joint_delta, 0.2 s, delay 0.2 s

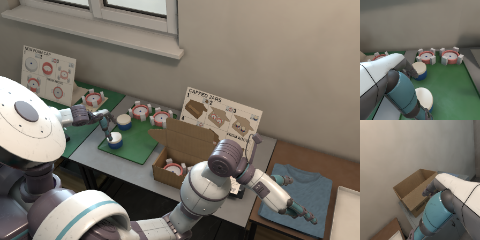R joints 48 -4 20 135 115 99 -107, 513 -534 531, 65 -49 -58, -61 -80 0, 83, tips 21 -14 152, 22 125 154, 8 54 93. L joints 13 67 -18 110 31 -50 83, 619 474 129, 22 -31 -93, -80 -60 1, 70, tips 21 4 153, 21 -119 155, 9 -55 93. Torso joints 543. Base. Camera -129 -640 1376, 56 48 -68, 63 -77 -2

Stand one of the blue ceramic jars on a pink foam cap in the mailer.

R499500500500499500500501t500500500i500504498m500500500 L490503502495493517498499t500500500m500499499 B500500500
